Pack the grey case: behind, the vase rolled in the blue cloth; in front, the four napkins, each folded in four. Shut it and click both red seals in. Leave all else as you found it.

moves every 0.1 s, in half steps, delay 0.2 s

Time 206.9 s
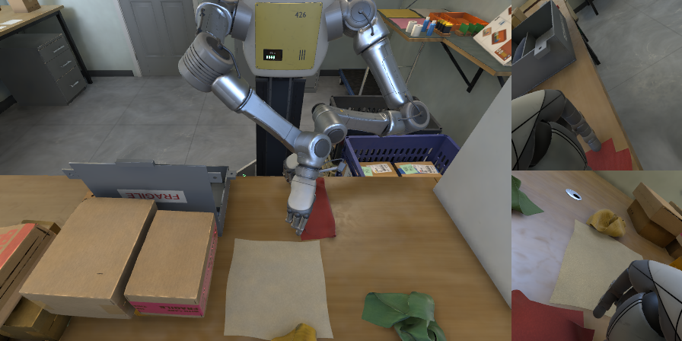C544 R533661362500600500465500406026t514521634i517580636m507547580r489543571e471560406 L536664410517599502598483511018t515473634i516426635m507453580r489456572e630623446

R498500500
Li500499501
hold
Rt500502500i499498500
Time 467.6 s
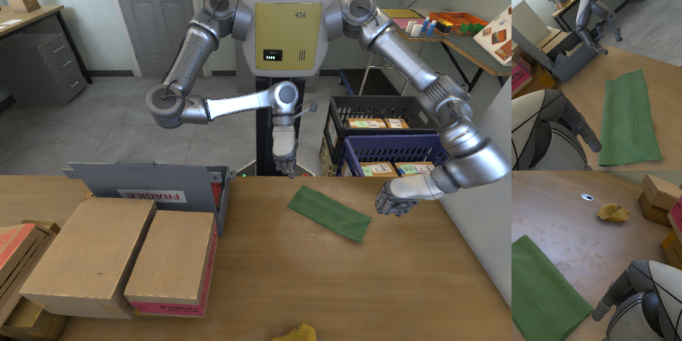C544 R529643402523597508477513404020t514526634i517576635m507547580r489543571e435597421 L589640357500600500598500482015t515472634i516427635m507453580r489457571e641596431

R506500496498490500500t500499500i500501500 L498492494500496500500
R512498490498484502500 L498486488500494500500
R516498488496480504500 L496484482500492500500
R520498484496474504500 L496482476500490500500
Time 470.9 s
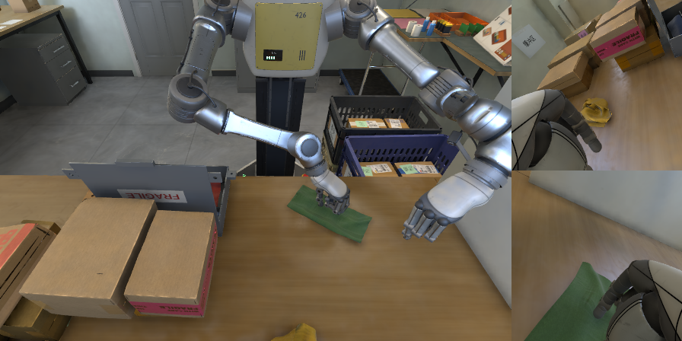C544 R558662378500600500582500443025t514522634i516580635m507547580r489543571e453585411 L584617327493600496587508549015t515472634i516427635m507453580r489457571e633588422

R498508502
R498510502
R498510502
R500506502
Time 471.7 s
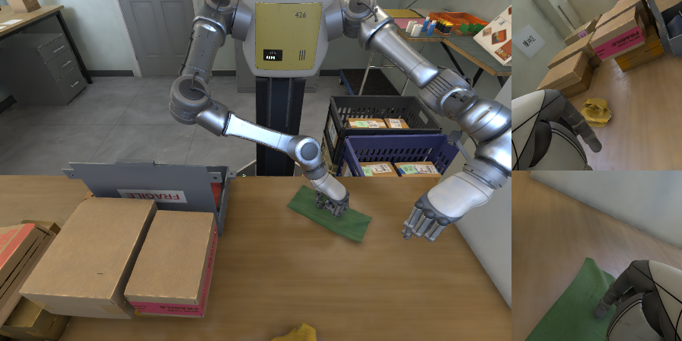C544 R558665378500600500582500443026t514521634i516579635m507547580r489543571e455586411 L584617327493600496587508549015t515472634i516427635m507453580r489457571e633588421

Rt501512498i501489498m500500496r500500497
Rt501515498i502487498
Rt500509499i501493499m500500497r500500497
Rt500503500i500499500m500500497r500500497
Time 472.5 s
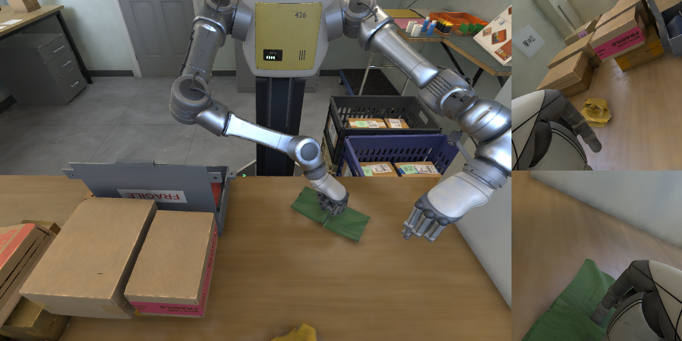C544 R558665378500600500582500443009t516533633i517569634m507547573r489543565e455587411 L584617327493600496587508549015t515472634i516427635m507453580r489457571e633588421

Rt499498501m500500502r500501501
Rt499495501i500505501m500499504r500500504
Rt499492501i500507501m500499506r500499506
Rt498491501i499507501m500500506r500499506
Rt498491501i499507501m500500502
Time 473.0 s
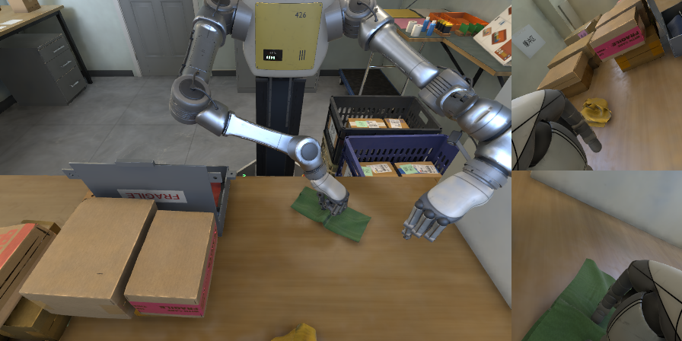C544 R558665378500600500582500443012t515531633i517572635m507547576r489544568e455587411 L584617327493600496587508549015t515472634i516427635m507453580r489457571e633588421

R496506502t499492501i499506501m500501502r500500501
Rt498492501i499505500
Rt499495501i499503500
hold
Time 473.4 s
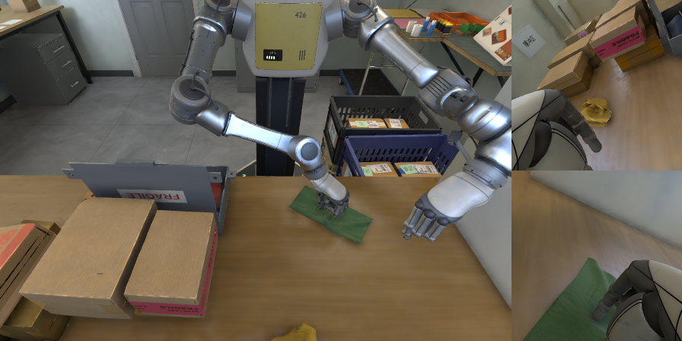C544 R558665378500600500582499443021t514526634i516577635m507547580r489543571e455587411 L584617327493600496587508549015t515472634i516427635m507453580r489457571e633588421

Rt500502500i501496500
Rt500507499i501491499m500500497r500500498
Rt501511498i502488498r500500497
Rt501511498i501490498m500500496r500500497
Rt500509498i500494498m500500497r500500497
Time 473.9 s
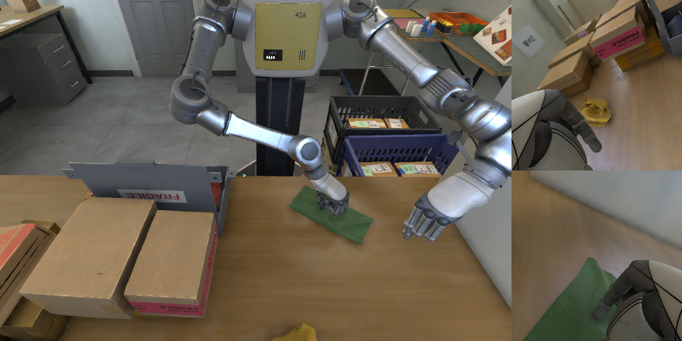C544 R558665378500600500582500443016t515528634i517573635m507547578r489544570e455586411 L584617327493600496587508549015t515472634i516427635m507453580r489457571e633588421

Rt500506499i500496499m500500497r500500497
Rt499504500m500500497r500500497
Rt499504500i500497500m500500497r500500497
Rt499504500i500497500m500500497r500501497
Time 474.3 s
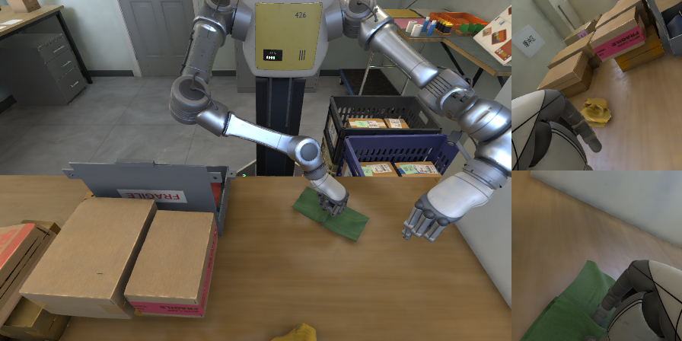C544 R558665378500600500582500443002t517537632i518564633m507548573r489544566e455587411 L584617327493600496587508549015t515472634i516427635m507453580r489457571e633588421

Rt499504500i500497500m500500497r500501497
Rt499504500i500497500m500500497
Rt499501500i500499500m500501497r500501498
Ri500501501m500501499r500502499
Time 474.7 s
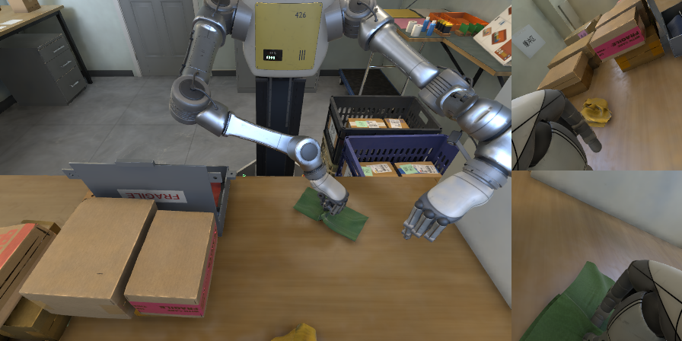C544 R558665378500600500582500443000t517540632i518561633m507548570r489545562e454587411 L584617327493600496587508549015t515472634i516427635m507453580r489457571e633588421

Rt499498501i499503501m500500501r500501501
Rm500499503r500500503
Rt499497501i499503501m499499504r500499503
Rm499499504r500499503
Ri500502501m500500504r500499503
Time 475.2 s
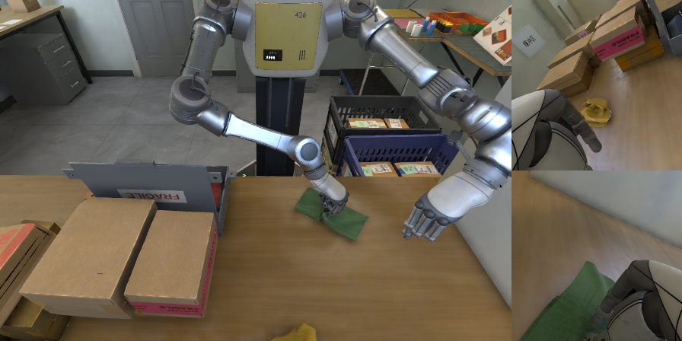C544 R558665378500600500582500443000t517540633i517563634m507548570r489546563e455587411 L584617327493600496587508549015t515472634i516427635m507453580r489457571e633588421

Rt499499500i500499500m500500504r500499503
Rt500505499i501494498m500500501r500500501
Rt501511497i502489496m500501498r500501498
Rt501512496i502489496m500500497
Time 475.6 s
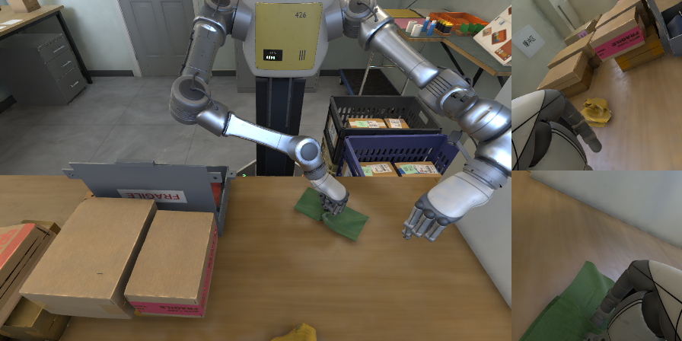C544 R558665378500600500582499443000t517540633i517563634m507547575r489544567e454587411 L584617327493600496587508549015t515472634i516427635m507453580r489457571e633588421

Rt500510497m500500497r500501497
Rt500510497m500500497r500501497
Rt500510497i501490497m500500497
Rt500511496m500500497r499501497
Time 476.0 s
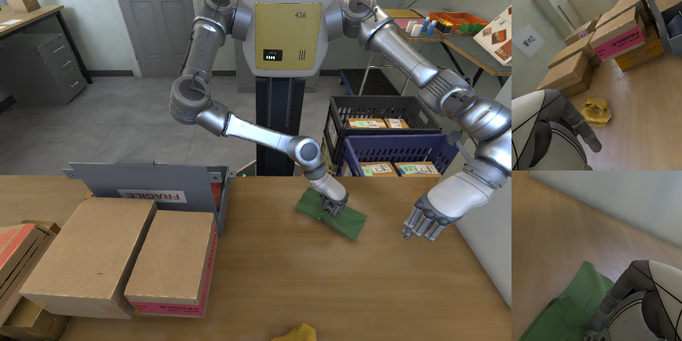C544 R558665378500600500582500443000t517543632i518559633m507547572r489546564e454587411 L584617327493600496587508549015t515472634i516427635m507453580r489457571e633588421

Rt501511496m500501498
Rt501512496i502489496m500501498r500500499
Rt501512496
Rt501512496
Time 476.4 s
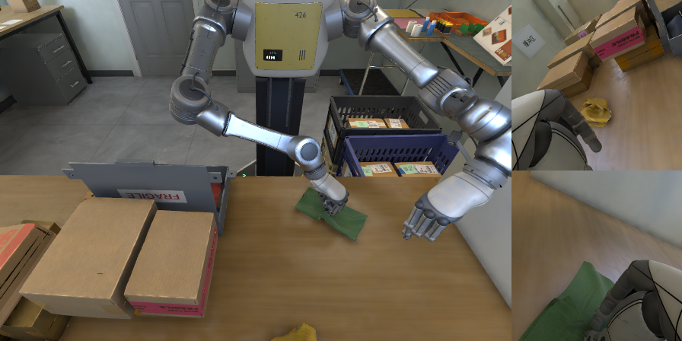C544 R558665378500600500582500443000t517542633i518559634m507548568r489547560e454587411 L584617327493600496587508549015t515472634i516427635m507453580r489457571e633588421

R496502502t501513496
R496498502t501513496
R498492502t501513496i502488496
R498484502t501513495
R498476502t501513495i502487495 L498496504
R498472502t501514495
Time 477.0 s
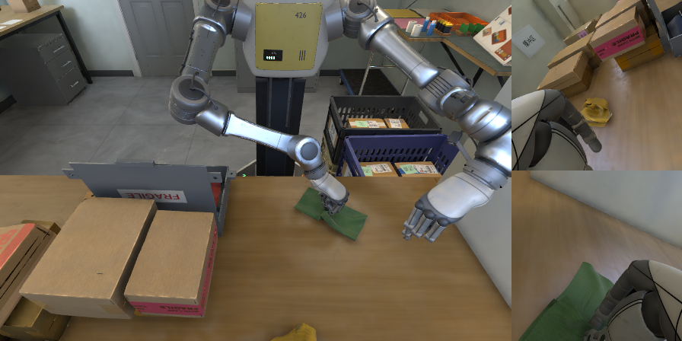C544 R558664378500600500582500443000t517543633i518559634m507548568r489547560e454586411 L584617327493600496587508549015t515472634i516427635m507453580r489457571e633588421

R498470502t501514495
R498468504t501514495
R498466502t501514495
R496462502500498500500t501514495i502487495
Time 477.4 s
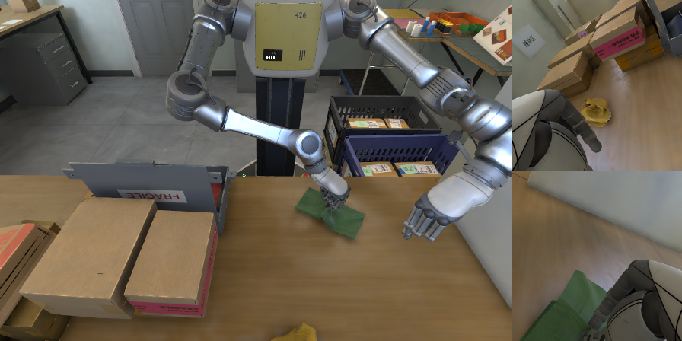C544 R558658378500600500582500443000t517543633i518559634m507548567r489547560e453582410 L584617327493600496587508549015t515472634i516427635m507453580r489457571e633588422

R494460504500496500500t501514495
R492456506500494500500t501514495
R488454506500494500500t501514495e492452492
R486452506500494500500t501514495
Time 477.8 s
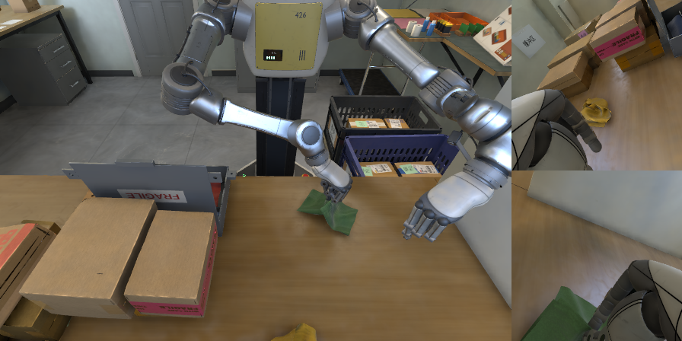C544 R557649379501600500584499445000t517543633i518559634m507548567r489547560e451575409 L584617327493600496587508549015t515472634i516427635m507453580r489457571e633588422

R486454508502492500500t501514495
R484454508502488500500t501514495
R480452508500486500500t501514495
R476452510500484500500t501514495
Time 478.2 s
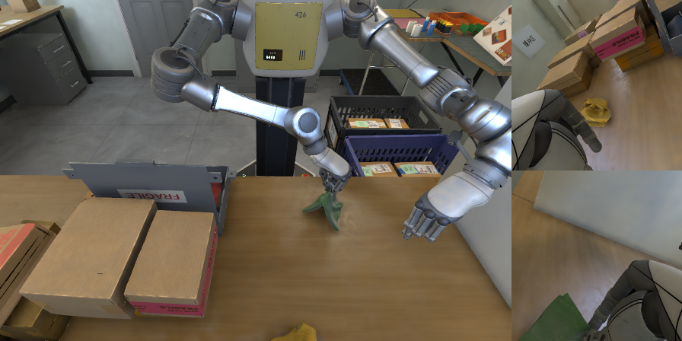C544 R554640380501600500587500451000t517543633i518559634m507548567r489547560e447565408 L584617327493600496587508549015t515472634i516427635m507453580r489457571e633587422

R472454510500482500500t501514495
R468454510500482500500t501514495
R468458512502484500500t501514495
R472464510502486500500t501514495
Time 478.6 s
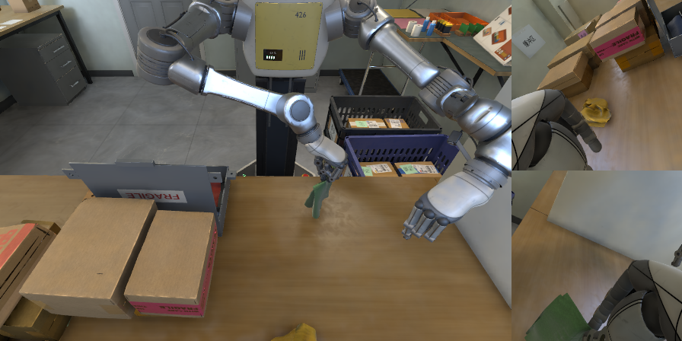C544 R549630381501600499593499462000t517543633i518559634m507548567r489547560e442553409 L584617327493600496587508549015t515472634i516427635m507453580r489457571e633587422

R478474508500490500500t501514495
R486482506500492502500t501514495e498468504
R492490504t501514495e504478502 Le498494496
Rt501514495e504490500
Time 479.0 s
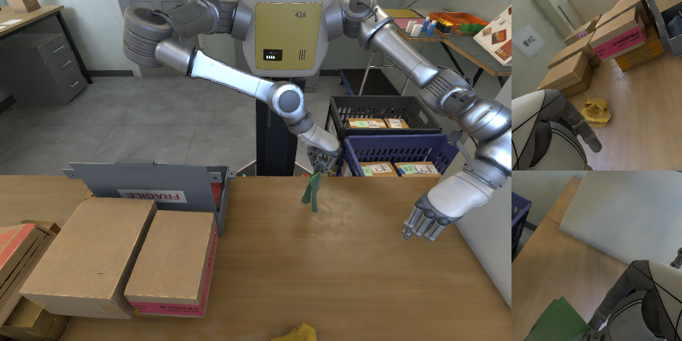C544 R544624383501600500595499470000t517543633i518559634m507548567r489547560e438544411 L584617327493600496587508549015t515472634i516427635m507453580r489457571e633588422

Rt501514495
Rt501514495
Rt501514495
Rt501514495
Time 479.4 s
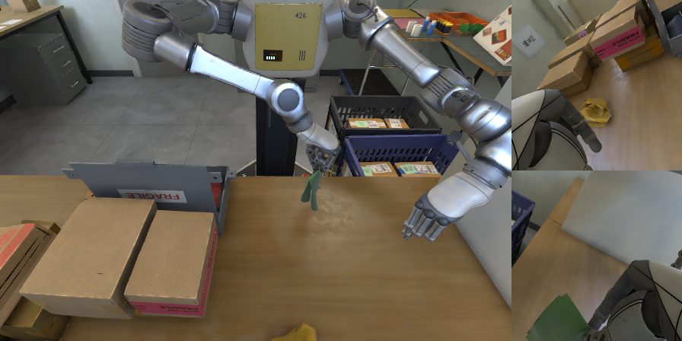C544 R544624383500600500595500470000t517543633i518559634m507548567r489547560e439543411 L584617327493600496587508549015t515472634i516427635m507453580r489457571e634587422

Rt501514495
Rt501514495
Rt501514495
Rt501514495
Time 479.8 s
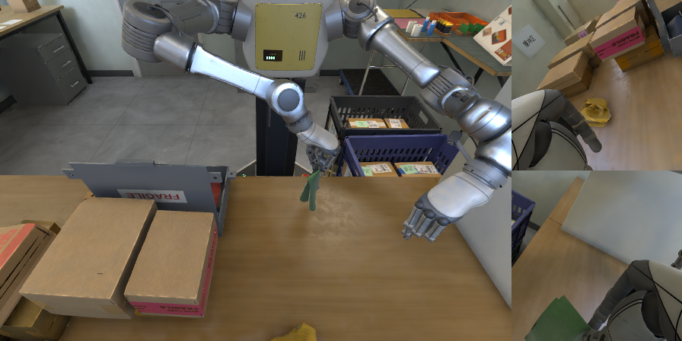C544 R544624383500600500595500470000t517543633i518559634m507548567r489547560e439543411 L584617327493600496587508549015t515472634i516427635m507453580r489457571e634587422

Rt501514495
Rt501514495
Rt501514495
Rt501514495
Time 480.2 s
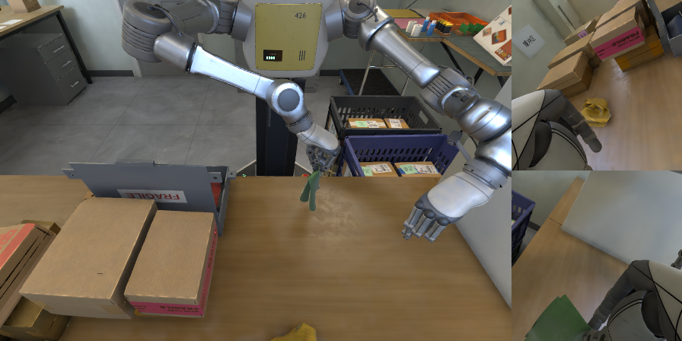C544 R544624383500600500595500470000t517543633i518559634m507548567r489547560e439543411 L584617327493600496587508549015t515472634i516427635m507453580r489457571e634587422

Rt501514495
Rt501514495
Rt501514495
R488500506500498500500t501514495
R476500508500496500500t501514495
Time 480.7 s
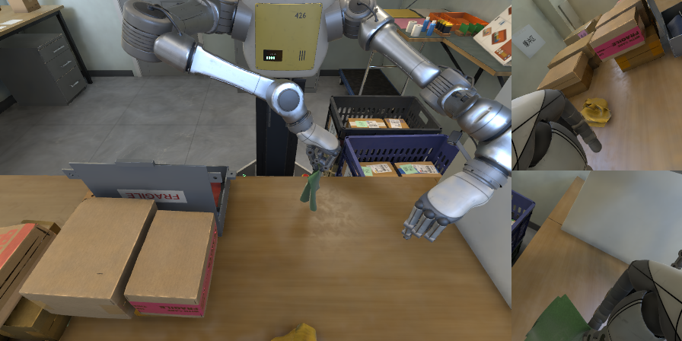C544 R544624383500600500595500470000t517543633i518559634m507548567r489547560e439543411 L584617327493600496587508549015t515472634i516427635m507453580r489457571e634587422

R462500510500492498500t501514495
R450500512500490498500t501514495
R440502514500488500500t501514495e464472518
R436504516500486500500t501514495e464468520
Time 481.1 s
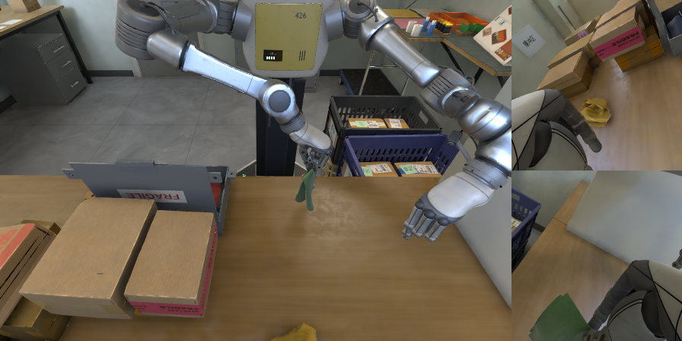C544 R537624384501600500597499475000t517543633i518559634m507548567r489547560e432542413 L584617327493600496587508549015t515472634i516427635m507453580r489457571e634587422

R434504514500484500500t501514495e466476520
R434506514502484502500t501514495
R436506514502484502500t501514495
R436506514500484500500t501514495
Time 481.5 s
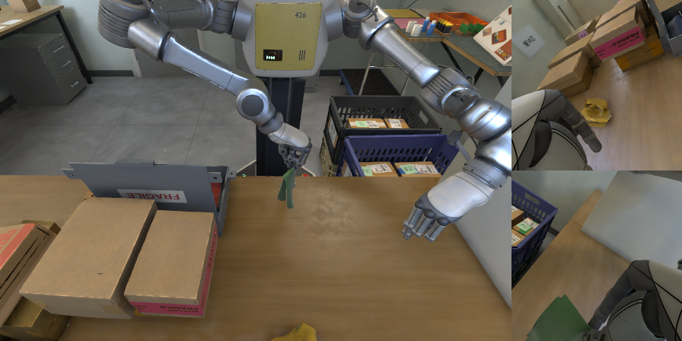C544 R523625387501600500599499486000t517543633i518559634m507548567r489546560e424536418 L584617327493600496587508549015t515472634i516427635m507453580r489457571e634587422

R438506514500486500500t501514495
R438506512500488502500t501514495i502486495
R440506510502490502500t501514495
R442508510502490502500t501515495e468514520
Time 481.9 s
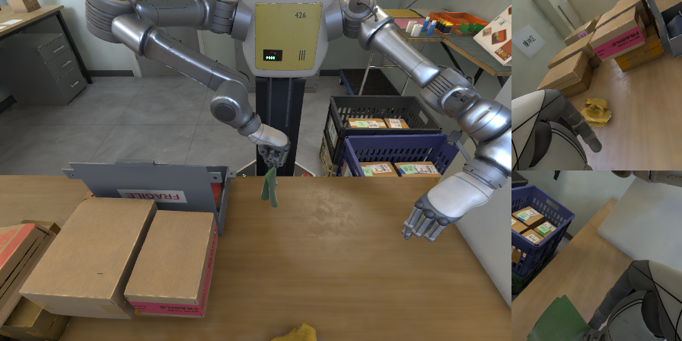C544 R509627390501600500600499497000t517543634i518559634m507548567r489546560e414537424 L584617327493600496587508549015t515472634i516427635m507453580r489457571e634587422

R446510510500490500500t501516494
R448508510500490500500t502516494i503486494
R452508508t502516494
R454506506500496502500t501516494
